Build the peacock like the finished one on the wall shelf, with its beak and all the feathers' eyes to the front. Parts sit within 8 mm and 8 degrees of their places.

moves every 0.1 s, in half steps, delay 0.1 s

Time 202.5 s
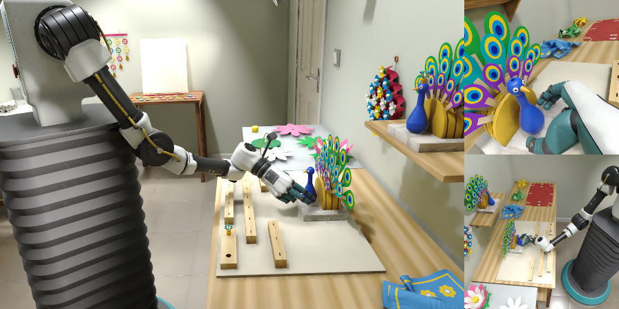C521 R550622485575565515523495403055t515512624i524582626m507582625r490541561l479539556e442573468

R457460488498500502500
R458462480497498508500r500500502
R458462464496498518500l501500502
R452458442495496531500
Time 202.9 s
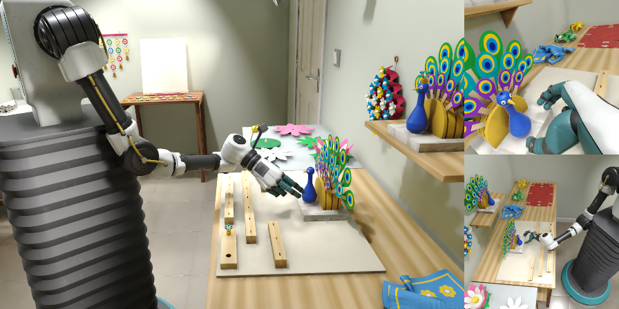C521 R542615481572568515524495403055t515512624i524582626m507582625r490540565l478539557e432578464

R445454427493494537500
R436454422492492541500l500500501
R426458423490494541500
R419462427488494539500
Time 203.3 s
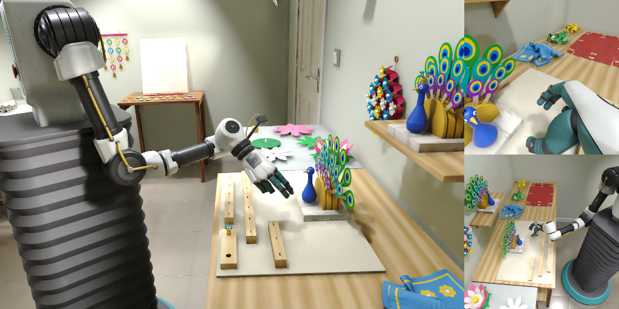C521 R530608467553584514529498404055t515512624i524582626m507582625r490540566l479539559e426580453

R409474434485494538500
R402488441483494536500
R401508447483496536500
R401526451485496538500
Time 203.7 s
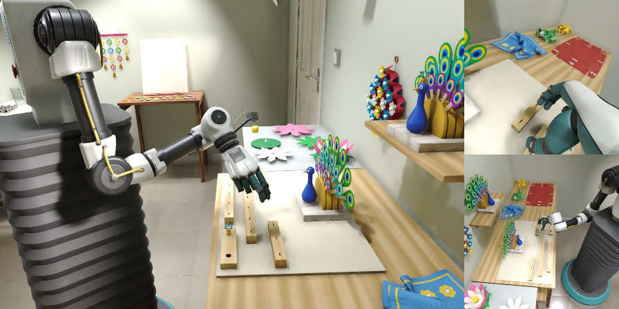C521 R511605455530595508534497406055t515512624i524582626m507582625r490540566l479539559e420581441

R411542456488496539500
R426552463489494535500
R447552473490496527500
R468544485494498519500
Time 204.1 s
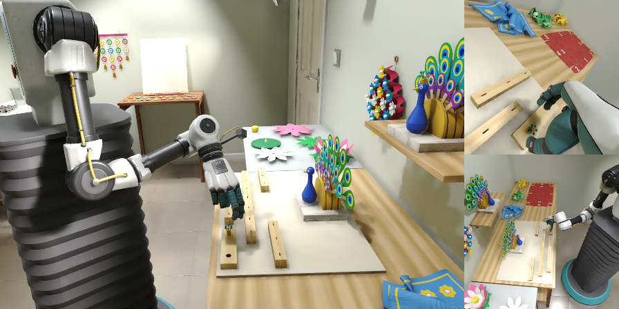C521 R494614446506600501538499407055t515512624i524582626m507582625r490540566l479539559e412580433

R485528495
R496514500
hold
hold
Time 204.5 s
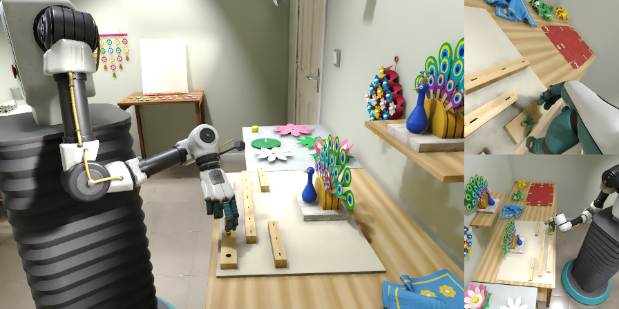C521 R491619444500600499538499408055t515512624i524582626m507582625r490540566l479539559e410580432

R500496502
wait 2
R500496504
R502496504
R502498504
hold
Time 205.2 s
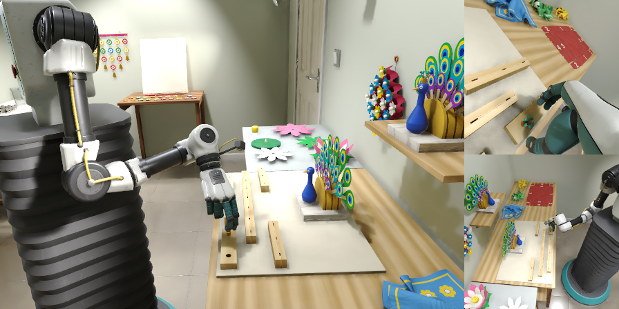C521 R491619444500600499538499408055t515512624i524582626m507582625r490540566l479539559e410580432

hold
hold
R498520504t500512500i500488500m500488500
R499542506500500502500
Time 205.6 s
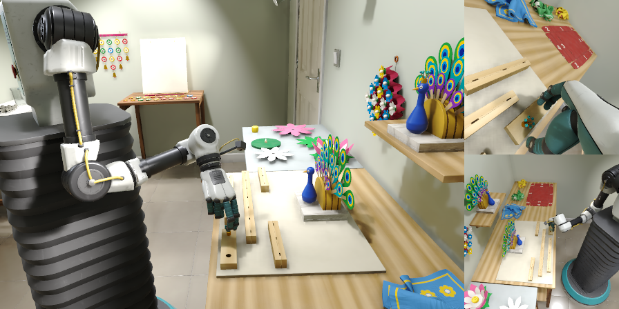C521 R491619445500600499538499408054t515512624i524582626m507582625r490540566l479539559e410580432

R501550506t500511500i500488500m500488500
R502538504t500510500i500487500m500488500
R502520504t500510500i500487500m500488500
R500506502t500510500i500493499m500493500
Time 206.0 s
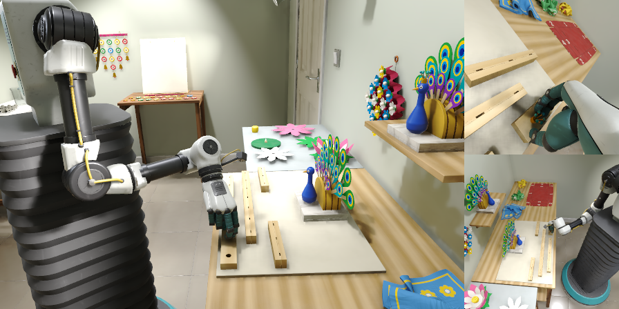C521 R492628445499600499538500408023t515526625i524565626m507565625r490540566l479539559e409580434

Rt500505500i500494499m500495500
Rt500505500
Rt500504499i499498500
Rt501511497i499495499m499495498r500500498l500500499
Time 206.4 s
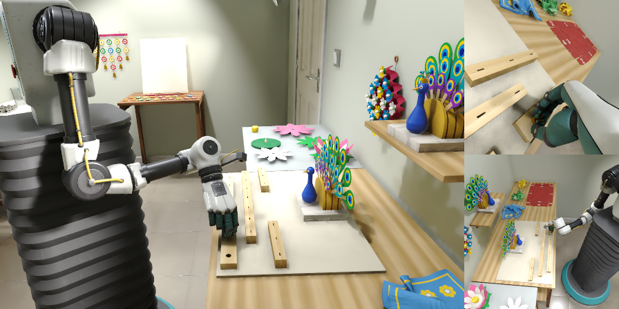C521 R492628445500600500538500408010t515532625i524558625m507558625r490540566l479539559e410580434

Rt502517494i498492497m499492496r500500497l501500497
Rt501512496i499494498m500495498
Rt502507498m500499500r500500497l501501497
Rr500500497
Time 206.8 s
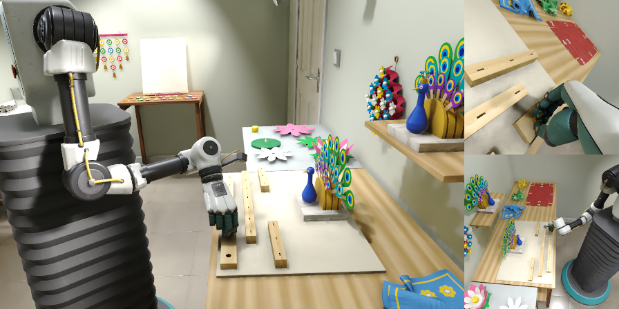C521 R492628445500600500538500408001t513538623i523557625m506552623r490540563l479539557e410580434

Ri499496499l500500498
Rt503505499r500500497l500500498
Rt503504499m500501500l500500498
Rt503503499i500497499r500501498l500501498
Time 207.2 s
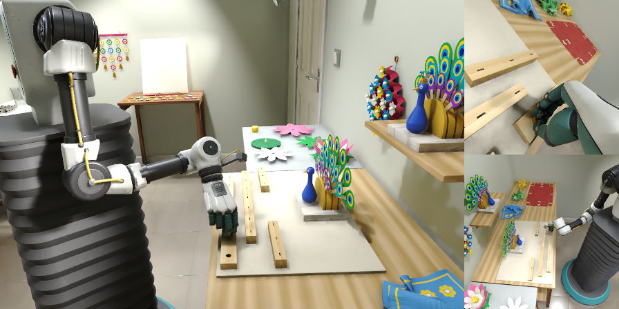C521 R492628445500600500538500408002t514537624i523557625m506552623r490540560l479540554e409580434

R498500502t503502500m500502501
R498494502t503502500i500498500r499502500l500501500
R498476502i499498499l500500501
R502454504
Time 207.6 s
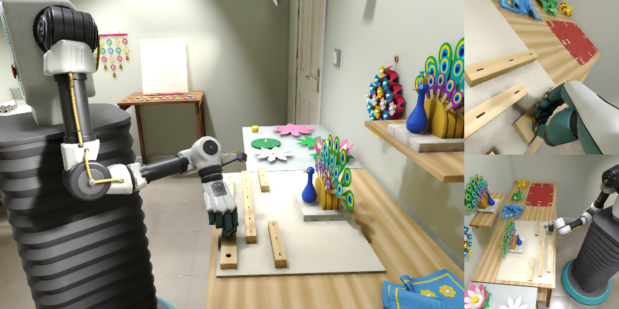C521 R491628445499600500538500408005t515536624i524557626m506554624r490542559l479541553e409580434

R521438512496500500500t501503499i499496499r500500501l500499501
R544436522492500499500t501502500r500499502l501499502
R570444536490500499500i500497500r500499502
R587452546488500499500t500501500r500499502l501500502
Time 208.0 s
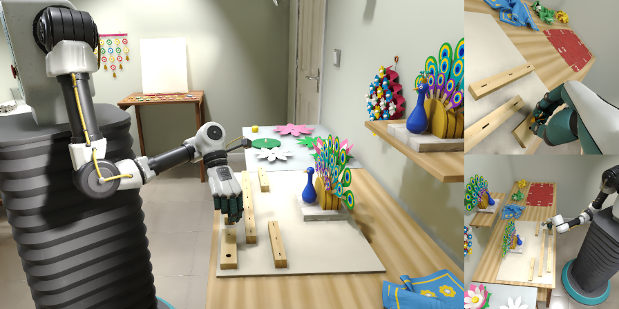C521 R497617447500600497538497408005t515535625i524557626m506554624r490541560l479540555e414581436

R597456551486500501500r500500502l500500502
R597456553486500499500m500501501
R593450553488500499500r500500502
R587442552492500499500i499498499l501500501
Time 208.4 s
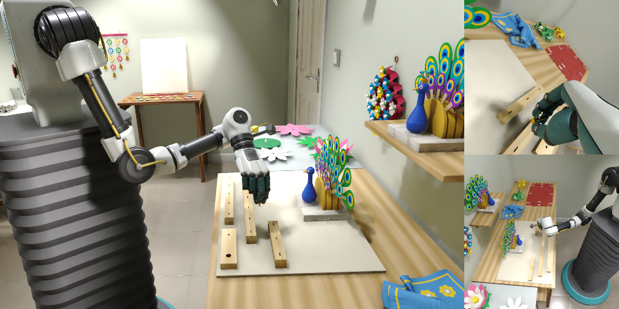C521 R516608457499599488538489408006t515535625i524557626m506555625r490541563l478540557e432579451

R583434550494500499500
R579428551496500498500l500500501
R575426553r500499501
R574428555504500500500
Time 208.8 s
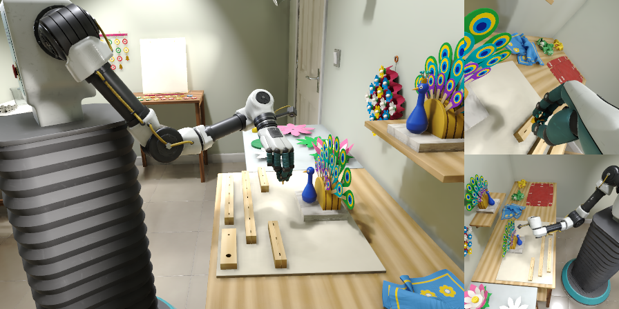C521 R533596466499599484538485409006t515535625i524557626m506555625r490541564l479540558e449570465

R574436561510500499500
R572452563516500498500
R566482564520500498500l501500501
R556508557522500498500
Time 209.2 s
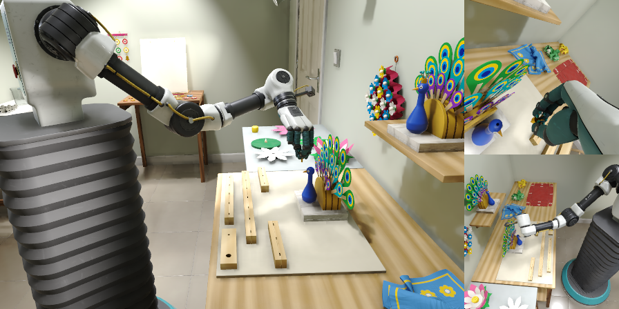C521 R548586478499600491538491408006t515535625i524557626m506555625r490540565l478540558e463556476

R534526537516500498500
R516526519510500499500
R503516506
R498504502
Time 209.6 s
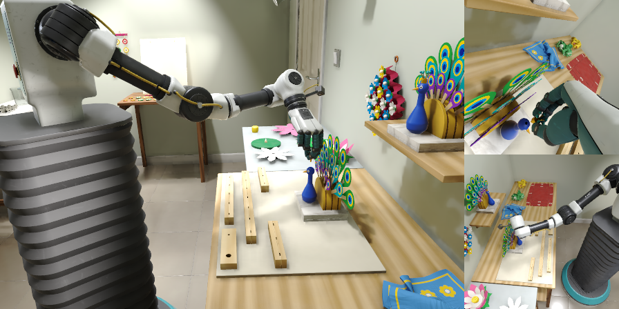C521 R555590485499600500538500407006t515535625i524557626m506555625r490540565l479540559e469547481

hold
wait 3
R496496498
hold
R494496499
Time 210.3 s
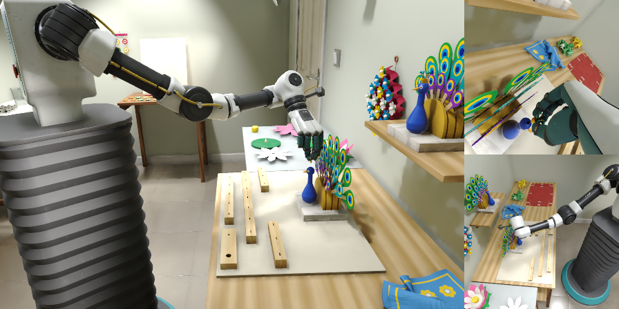C521 R555591486500600500538500407006t515535625i524557626m506555625r490540565l479540559e469547481

hold
hold
hold
R498498500
R500500502
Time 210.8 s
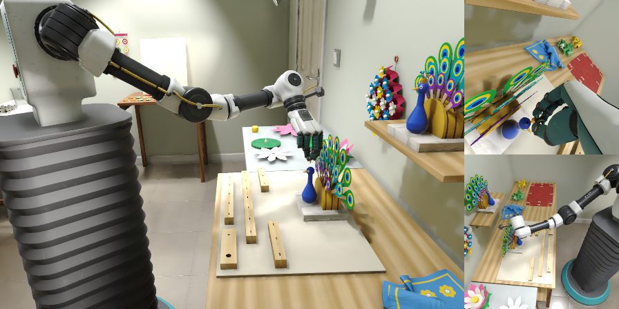C521 R554591485500600500538500407006t515535625i524557626m506555625r490540565l479540559e469548481

R500502504
R500504504498500502500
R500504504
R500502504
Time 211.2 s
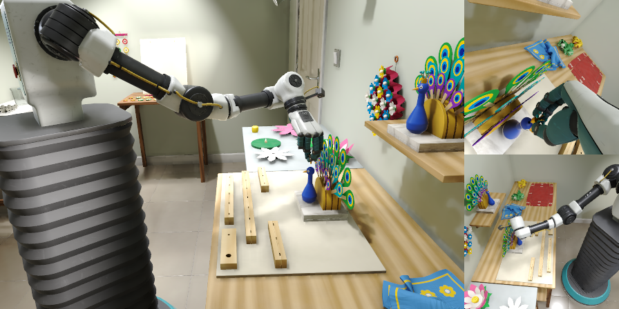C521 R555592486499600500538500407006t515535625i524557626m506555625r490540565l479540559e469546482

hold
hold
hold
R496498498
R494502499498500500500
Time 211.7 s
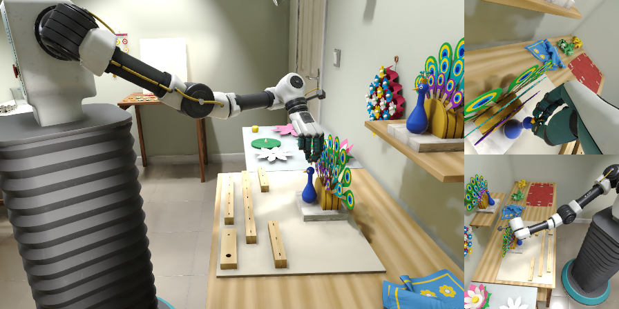C521 R555593486499600499538500407006t515535625i524557626m506555625r490540565l479540559e470545482

R494504497
R494504497
R496502496
R496500496
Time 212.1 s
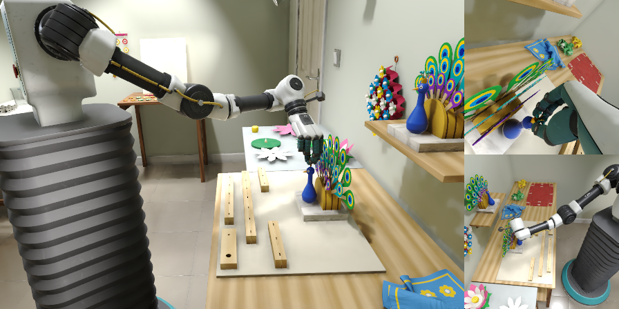C521 R555594486498600499538499407006t515535625i524557626m506555625r490540565l479540559e470546482

R498502498
R498504500
hold
hold
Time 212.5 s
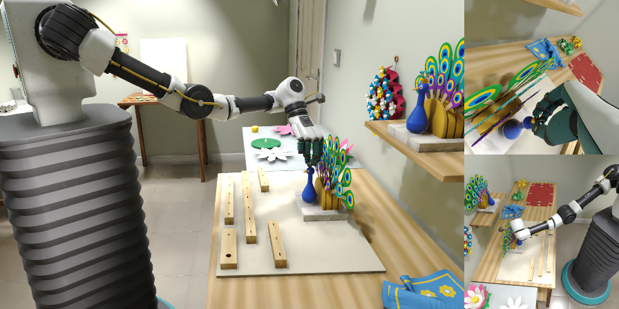C521 R555596485498600499538499407006t515535625i524557626m506555625r490540565l479540559e470546482

hold
R496502500
R496508500
hold
hold
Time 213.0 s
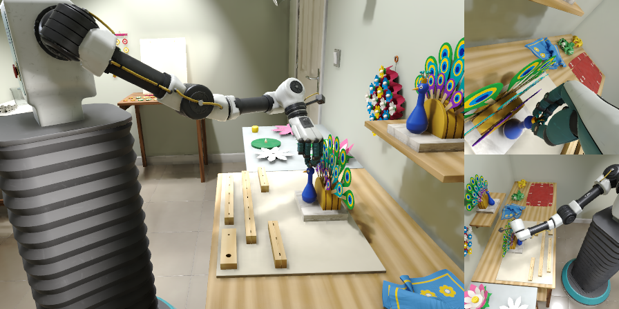C521 R555597485498600499538499407006t515535625i524557626m506555625r490540565l479540559e470546482

hold
R496496500
hold
Rt500501500i500499500
R496498500t500499500i500500501
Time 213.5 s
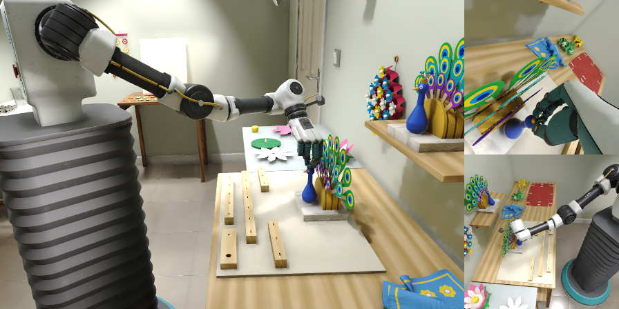C521 R555597485498600499538499407006t515535625i524557626m506555625r490540565l479540559e470546482

Rt500498500i500502500m500502500
Rt500496500i500504499m500505500
Rt500490500i500511499m500512500
R498496500t500480499i500521499m500521500r500500501
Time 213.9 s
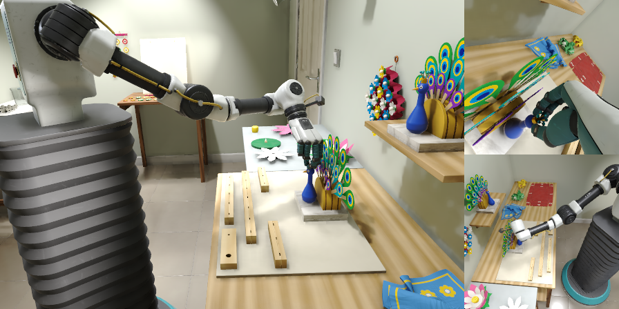C521 R555598485498600499538499407012t515532625i524560626m506559625r490540565l479540559e470546482

Rt500474499i500527500m500526500
R498494500m500522500
Rt500489500i500511500
R496492500
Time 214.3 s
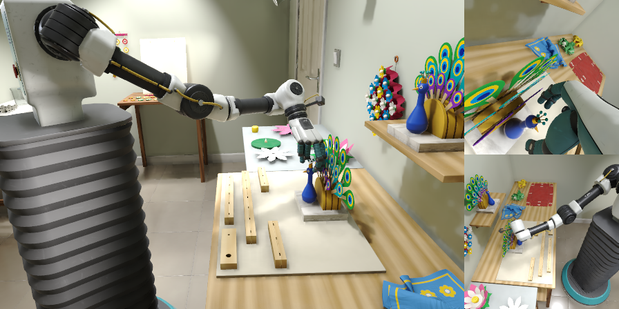C521 R555597486498600499538499407068t515505624i524588625m506588625r490540566l479540559e470546482

R496482500
R496466500
R498450498
R497440494
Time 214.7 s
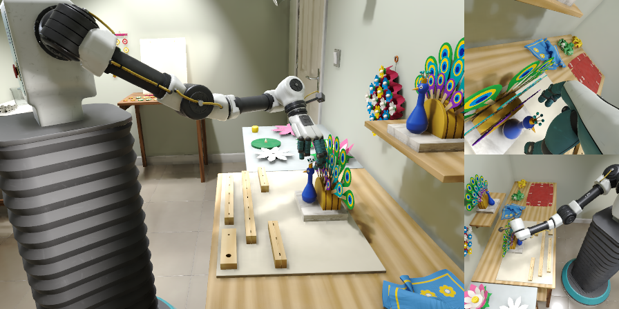C521 R555594486498600499538499407070t515504624i524589625m506589625r490540566l479540559e470546482

R494434476502496498500
R485436451501492494500
R479444424503488492500
R471462406503484492500l500499501
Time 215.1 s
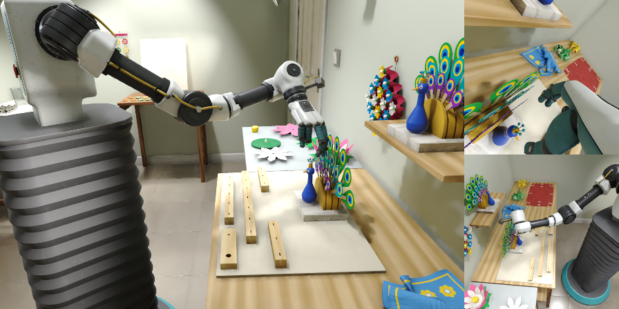C521 R553581477502600500542499409070t515504624i524589625m506589625r490540566l479540559e467553474

R466480397505484491500
R462498393507482489500
R460510395509482489500
R458516397509482489500
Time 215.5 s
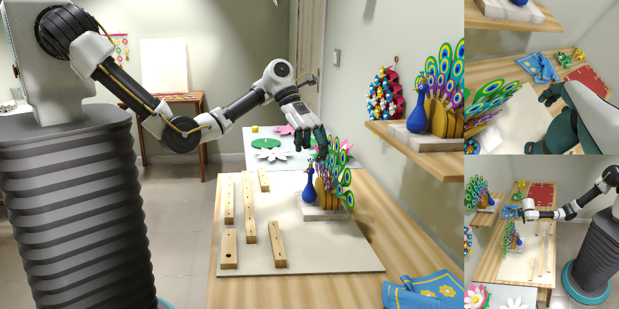C521 R548580459507600504551500414070t515504624i524589625m506589625r490540566l479539560e462562457

R457518404507482489500
R460516411507482489500
R467512431507486491500
R475506452505490493500
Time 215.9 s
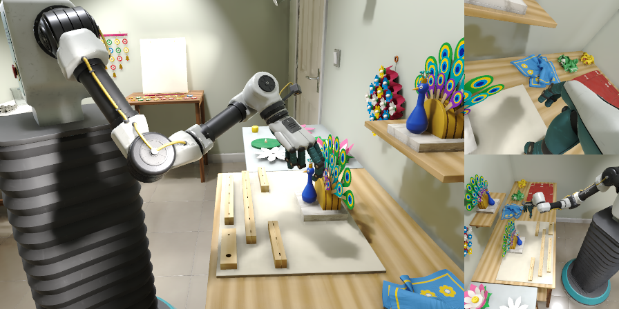C521 R540584441514598510561500421070t515504624i524589625m506589625r490540566l479539560e452564423

R485502473
hold
hold
hold
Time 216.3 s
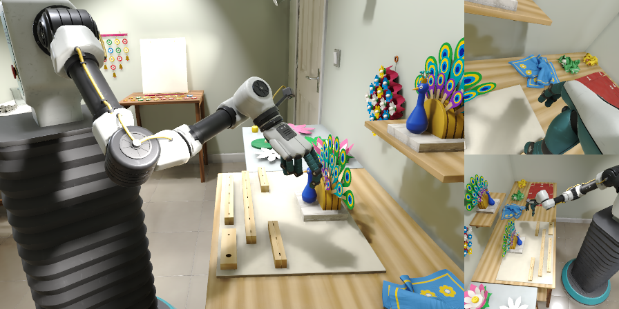C521 R538585436516598513563500423070t515504624i524589625m506589625r490540566l479539560e448557405

hold
R498498500
hold
hold
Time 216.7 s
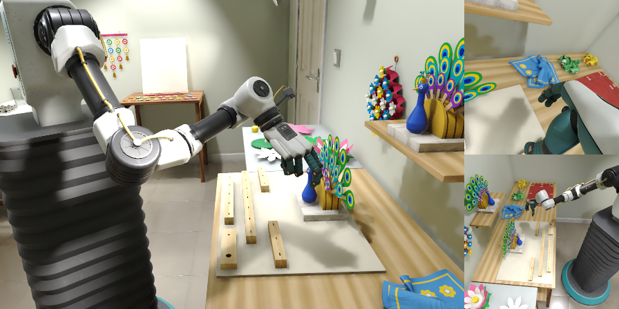C521 R538585436516598513563500423070t515504624i524589625m506589625r490540566l479539560e448557405

hold
hold
hold
hold
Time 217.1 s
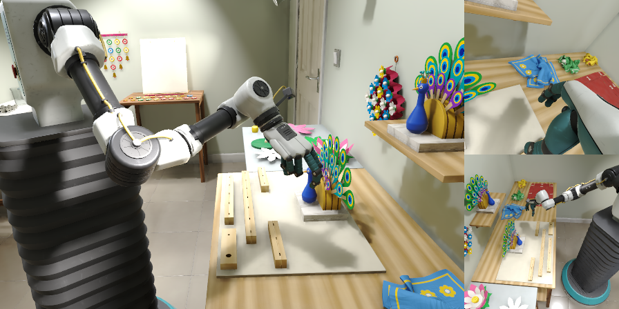C521 R538585436516598513563500423070t515504624i524589625m506589625r490540566l479539560e448556405

hold
hold
hold
hold
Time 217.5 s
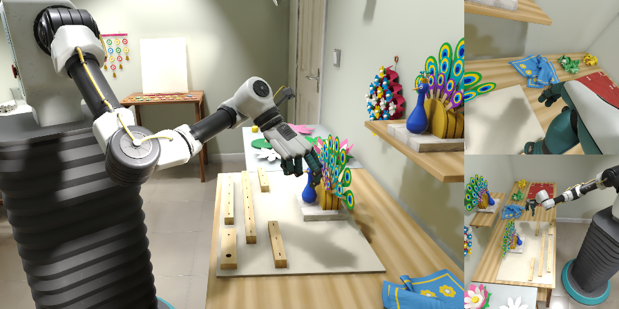C521 R538585436516598513563500423070t515504624i524589625m506589625r490540566l479539560e448556405

done
